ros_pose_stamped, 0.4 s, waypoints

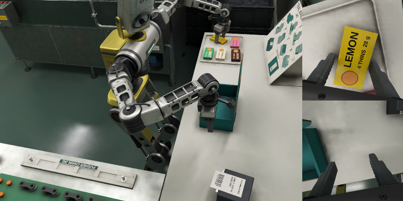R 466 -271 182, 10 1 -100, 9 -100 0, 60. L 332 566 21, -11 5 -99, 40 92 0, 64. Base. Camera 604 -1016 1072, -33 63 -70, 92 36 -11
right_pose: {position: {x: 0.4664, y: -0.2712, z: 0.1816}, orientation: {x: -0.998, y: -0.047, z: -0.048, w: 0.001}}
right_gripper: {position: 0.0597}
left_pose: {position: {x: 0.3323, y: 0.5660, z: 0.0214}, orientation: {x: -0.201, y: -0.978, z: -0.012, w: 0.057}}
left_gripper: {position: 0.0639}
base: {forward: 0.0000, left: 0.0000, turn_left: 0.000}

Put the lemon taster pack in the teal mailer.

right_pose: {position: {x: 0.4664, y: -0.2713, z: 0.1815}, orientation: {x: -0.998, y: -0.047, z: -0.048, w: 0.001}}
left_pose: {position: {x: 0.3323, y: 0.5659, z: 0.0218}, orientation: {x: -0.203, y: -0.977, z: -0.014, w: 0.058}}
left_gripper: {position: 0.0609}
